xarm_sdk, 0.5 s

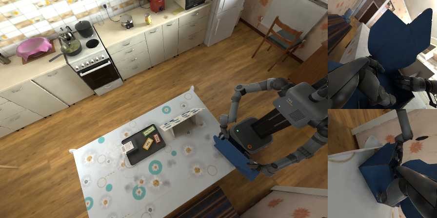R 641 -76 41, 60 16 -79, -25 97 0, 15, tips 17 35 122, 25 66 124, 6 68 124, -14 64 121. L 571 127 70, 3 -99 -11, -99 -4 10, 49, tips 22 -1 123, 27 -89 125, 6 -44 73, -13 -41 66. Base. Camera 1182 34 1403, -13 -43 -89, -90 42 -7
right.set_servo_cartesian([640.7, -76.1, 41.3, 179.8, 38.0, -165.7])
right.set_gripper_position(136)
right.move_thumb(17.4, 35.3, 122.4)
right.move_index(25.2, 65.9, 124.5)
right.move_middle(5.6, 68.4, 123.6)
right.move_ring(-14.1, 64.3, 121.2)
left.set_servo_cartesian([570.9, 127.5, 70.3, 138.1, -81.2, -46.4])
left.set_gripper_position(433)
left.move_thumb(22.5, -1.3, 123.4)
left.move_index(27.5, -89.5, 125.0)
left.move_middle(5.6, -43.9, 73.4)
left.move_ring(-13.2, -40.7, 65.9)
base.move(0.0, 0.0, 0.0)

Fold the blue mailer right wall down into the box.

right.set_servo_cartesian([655.4, -72.8, 42.1, 180.2, 49.1, -165.5])
right.set_gripper_position(0)
right.move_thumb(20.0, 60.5, 111.9)
right.move_index(23.9, 48.2, 119.2)
right.move_middle(5.6, 59.4, 121.5)
right.move_ring(-14.0, 58.2, 119.6)
left.set_servo_cartesian([571.1, 127.4, 62.3, 135.2, -81.0, -43.4])
left.set_gripper_position(411)
left.move_thumb(17.2, -3.4, 123.5)
left.move_index(27.3, -89.2, 125.0)
left.move_middle(5.6, -44.0, 72.8)
left.move_ring(-13.2, -40.7, 65.1)
